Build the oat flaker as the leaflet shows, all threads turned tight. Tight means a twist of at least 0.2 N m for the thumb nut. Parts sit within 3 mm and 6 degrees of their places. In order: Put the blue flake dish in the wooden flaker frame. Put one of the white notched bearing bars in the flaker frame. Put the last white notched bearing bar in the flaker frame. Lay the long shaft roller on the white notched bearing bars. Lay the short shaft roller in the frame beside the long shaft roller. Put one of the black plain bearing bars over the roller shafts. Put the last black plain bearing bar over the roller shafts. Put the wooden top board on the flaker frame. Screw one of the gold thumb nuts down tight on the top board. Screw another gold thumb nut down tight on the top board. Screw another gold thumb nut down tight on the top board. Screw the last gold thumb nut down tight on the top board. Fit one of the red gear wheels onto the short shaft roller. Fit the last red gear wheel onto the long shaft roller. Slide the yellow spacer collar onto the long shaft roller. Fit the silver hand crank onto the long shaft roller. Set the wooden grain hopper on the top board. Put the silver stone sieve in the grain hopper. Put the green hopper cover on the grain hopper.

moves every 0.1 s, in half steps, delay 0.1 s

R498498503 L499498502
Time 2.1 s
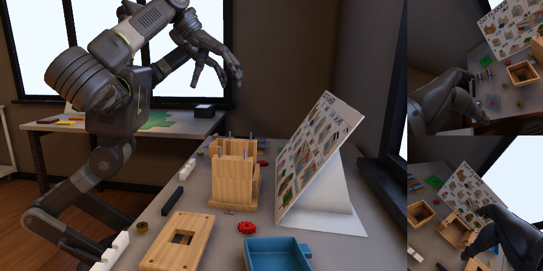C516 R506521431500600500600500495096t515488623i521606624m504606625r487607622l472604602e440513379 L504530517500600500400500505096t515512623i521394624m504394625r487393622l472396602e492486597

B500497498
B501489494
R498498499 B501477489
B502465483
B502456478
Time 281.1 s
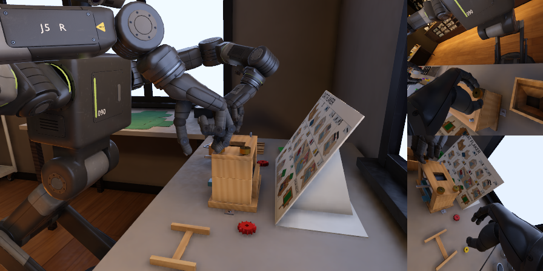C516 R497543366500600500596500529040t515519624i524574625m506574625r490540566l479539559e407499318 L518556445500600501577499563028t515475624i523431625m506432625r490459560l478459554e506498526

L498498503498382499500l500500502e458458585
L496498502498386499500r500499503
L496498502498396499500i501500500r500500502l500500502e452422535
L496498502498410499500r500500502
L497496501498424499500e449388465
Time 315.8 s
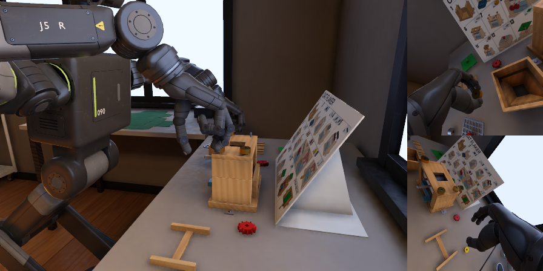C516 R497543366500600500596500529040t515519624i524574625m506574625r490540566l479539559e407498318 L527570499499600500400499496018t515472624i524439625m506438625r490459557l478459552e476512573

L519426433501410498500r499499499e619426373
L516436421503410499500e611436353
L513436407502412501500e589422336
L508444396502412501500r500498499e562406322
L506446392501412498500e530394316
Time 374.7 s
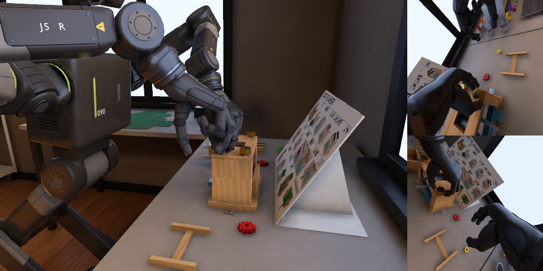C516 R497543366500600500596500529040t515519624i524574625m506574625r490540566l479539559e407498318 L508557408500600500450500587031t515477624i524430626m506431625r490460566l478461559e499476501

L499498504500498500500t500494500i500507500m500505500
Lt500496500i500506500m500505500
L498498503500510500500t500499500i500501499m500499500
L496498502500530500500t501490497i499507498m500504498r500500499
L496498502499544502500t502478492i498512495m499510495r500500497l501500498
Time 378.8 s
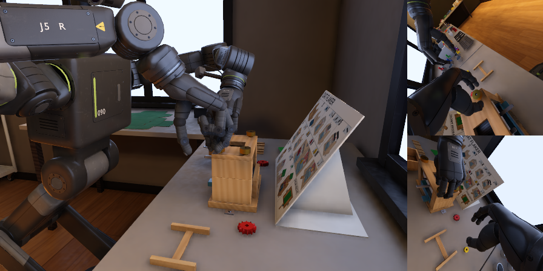C516 R497543366500600500596500529040t515519624i524574625m506574625r490540566l479539559e407498318 L507554409500600500540500592036t515479624i523428625m506428625r490459564l478461558e510502507

L511438547500482500500r500500502l501500501e489464551
L523442576500468500500r500501501e484462583
L528456600500458500500r500501501e473464606
L532472615500454500500l500500501e464470616
L533486620500454500500e457484619
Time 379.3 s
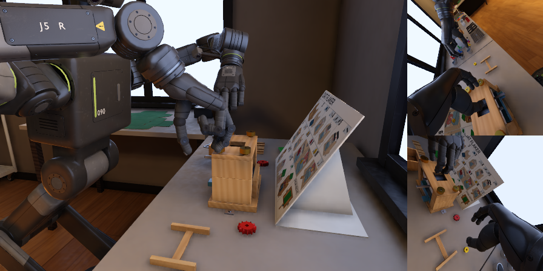C516 R497543366500600500596500529040t515519624i524574625m506574625r490540566l479539559e407498318 L513542429500600500512500599036t515479624i523428625m506428625r490460566l479461559e504493529

L535490622500454500500e450494614
L534494623500456500500e444502609
L534496623500456500500e439510602
L532496622502456501500e438518593
L532496622502454501500e434520585
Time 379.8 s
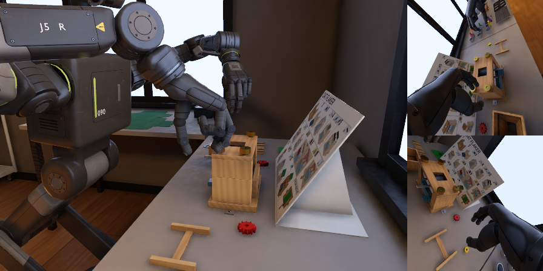C516 R497543366500600500596500529040t515519624i524574625m506574625r490540566l479539559e407499318 L522541460500600499472501596036t515479624i523428625m506428625r490460566l479461560e489495557

L530498618503450499500
L530504611503446499500
L524508592501450498500
L517512563500462500500
L511510534502478501500
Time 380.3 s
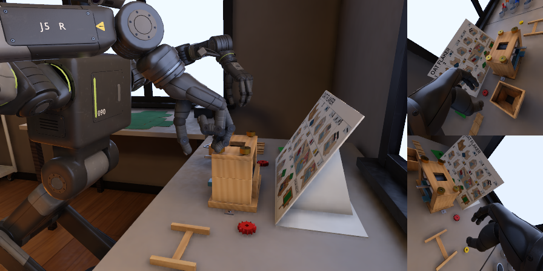C516 R497543366500600500596500529040t515519624i524574625m506574625r490540566l479539559e407499318 L528542486500600499435501576036t515479624i523428625m506428625r490460566l479461560e474502572

L504504512
L500500500501498498500
L498498499
hold
hold
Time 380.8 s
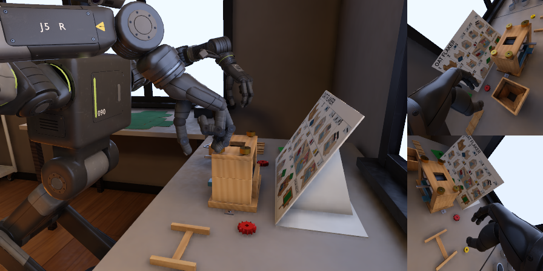C516 R497543366500600500596500529040t515519624i524574625m506574625r490540566l479539559e407499318 L529543487500600500431500573036t515479624i523428625m506428625r490460566l479461560e473503573

R503498499 L503498499 B499500500
R508498498 L508498496 B496500500
R512498496 L513498495 B493501500
R516496494 L515496496 B490501499
R519496494 L518496495500500500500 B488501499
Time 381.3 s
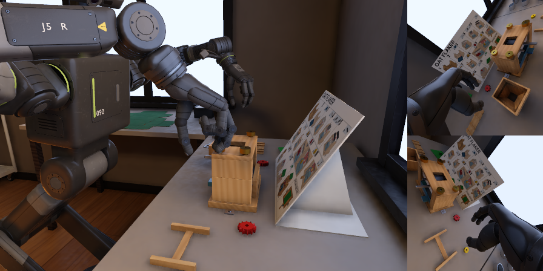C516 R497543366500600500596500529040t515519624i524574625m506574625r490540566l479539559e406498320 L530543487500600500432500573036t515479624i523428625m506428625r490460566l479461560e473502572

R525498493 L522498493 B487501499
R526500491 L526498491 B486501500
R530500492 L528500491 B485501500
R528498491 L527498492e517488483 B485501499
R526496491 L525496493e514484483 B486501499
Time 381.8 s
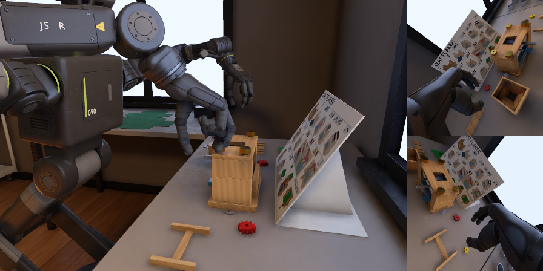C516 R497543366499600500596500529040t515519624i524574625m506574625r490540566l479539559e405496323 L529543487500600500432500573036t515479624i523428625m506428625r490460566l479461560e470500571

R523496492 L522498493 B487500499
R521500495 L519500494 B489500500
R516498494 L516498494 B492501500
R512498496 L512498496 B494501500
hold
